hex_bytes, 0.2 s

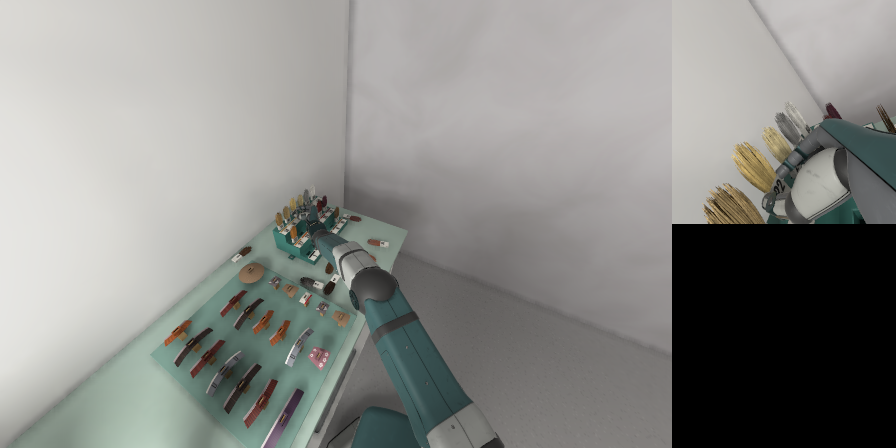R -169 594 745, -85 21 48, 49 0 87, 10, tips 15 29 124, 16 64 125, 6 44 66. Base. Head 28 42. Camera 727, 0 67 74, 100 0 0

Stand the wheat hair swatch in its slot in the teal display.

7EA7FE7FA800800800FFF800800800800800800800800800800800800800800
